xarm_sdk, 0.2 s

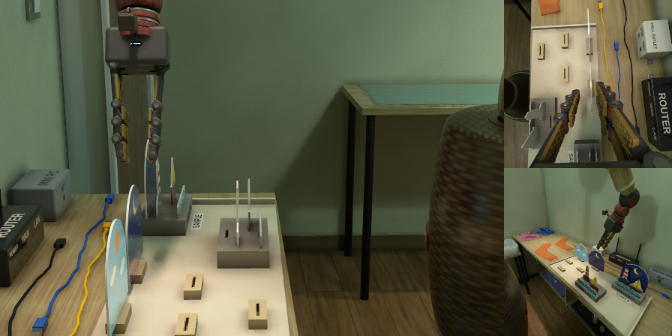R 626 104 949, -10 40 -91, 97 23 -1, 30. Camera 224 1126 1208, 21 -94 -26, -98 -22 0
arm.set_servo_cartesian([626.2, 103.9, 949.0, -179.3, -24.3, 102.8])
arm.set_gripper_position(193)

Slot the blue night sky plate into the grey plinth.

arm.set_servo_cartesian([631.1, 109.8, 939.9, -179.9, -24.5, 102.7])
